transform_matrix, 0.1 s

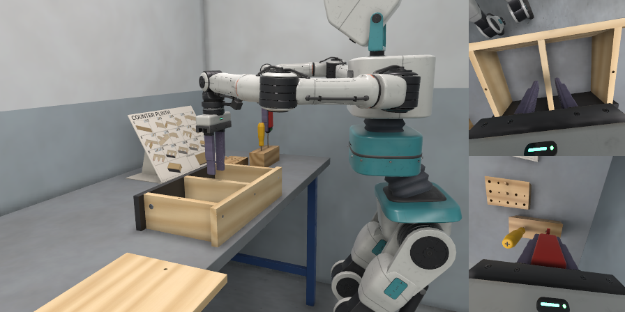R 463 -498 161, 0 1 -100, -27 -96 0, 42. L 539 164 136, 0 0 -100, 27 96 0, 44. Base. Camera 246 1254 420, 21 -95 -21, -98 -20 -3
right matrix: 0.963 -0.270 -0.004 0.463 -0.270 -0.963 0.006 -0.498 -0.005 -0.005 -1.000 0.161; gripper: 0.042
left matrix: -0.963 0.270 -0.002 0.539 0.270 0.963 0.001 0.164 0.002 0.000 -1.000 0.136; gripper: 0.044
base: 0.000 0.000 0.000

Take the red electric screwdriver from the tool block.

right matrix: 0.963 -0.270 -0.004 0.462 -0.270 -0.963 0.010 -0.498 -0.006 -0.009 -1.000 0.188; gripper: 0.032
left matrix: -0.963 0.270 0.000 0.539 0.270 0.963 0.001 0.164 0.000 0.001 -1.000 0.136
